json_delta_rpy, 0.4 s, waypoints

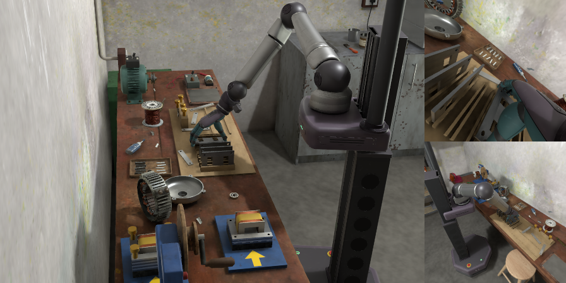R 478 -163 42, 0 7 -100, 96 29 2, 96, tips 15 -19 119, 21 114 119, 4 109 124, -12 109 121, -28 104 102. Base. Camera 387 1650 994, 4 -89 -46, -100 -5 2

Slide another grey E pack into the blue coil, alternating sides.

{"arm": {"position": {"x": 0.4, "y": -0.8, "z": -15.7}, "rotation": {"roll": -16.3, "pitch": -3.1, "yaw": 0.4}, "thumb": {"thumb_x": -1.5, "thumb_y": 3.4, "thumb_z": 0.5}, "index": {"index_x": 0.6, "index_y": -4.5, "index_z": 2.0}, "middle": {"middle_x": 0.1, "middle_y": -1.5, "middle_z": 0.1}, "ring": {"ring_x": 0.3, "ring_y": -2.0, "ring_z": 0.4}}, "base": {"forward": 0.0, "left": -0.1, "turn_left": 0.0}}
